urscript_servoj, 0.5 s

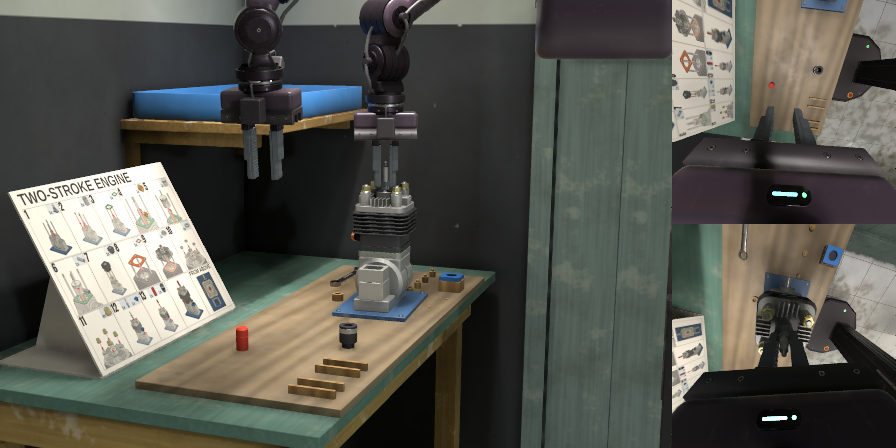R joints 101 45 -127 105 -60 0 -140, 443 -229 240, -1 0 -100, -95 -31 1, 15. L joints 102 28 -120 90 -60 13 -114, 521 118 293, 1 -11 -99, -100 -5 0, 26. Torso joints 919. Base. Camera -92 1473 475, 34 -92 -17, -94 -35 0
servoj([1.7545, 0.7897, -2.2115, 1.8398, -1.0484, -0.0027, -2.4520]) # right
rq_move(219) # right
servoj([1.7821, 0.4906, -2.0925, 1.5753, -1.0453, 0.2264, -1.9911]) # left
rq_move(194) # left
set_torso([0.919])
set_base([0.000, 0.000, 0.0000])

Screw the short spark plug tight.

servoj([1.6896, 0.8175, -2.1199, 1.8316, -1.1074, -0.0357, -1.9257]) # right
rq_move(233) # right
servoj([1.7826, 0.4919, -2.0923, 1.5775, -1.0454, 0.2255, -1.9904]) # left
set_base([0.000, 0.000, 0.0004])
